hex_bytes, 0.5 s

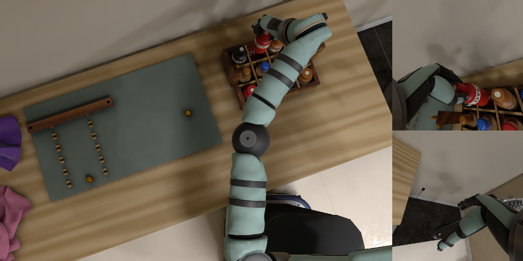R 762 926 93, 0 100 0, 31 0 95, 81, tips 13 -10 103, 18 89 104, 3 90 105. L 200 989 397, -1 100 -1, 80 0 -60, 20, tips 13 -22 104, 18 -55 105, 3 -55 105. Base. Camera 1978, 0 99 12, 100 0 0

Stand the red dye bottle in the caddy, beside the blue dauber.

7FB7FF8018008008000008008008008008008008008008008058058EF800800800F03800800800800800800800800800800800800
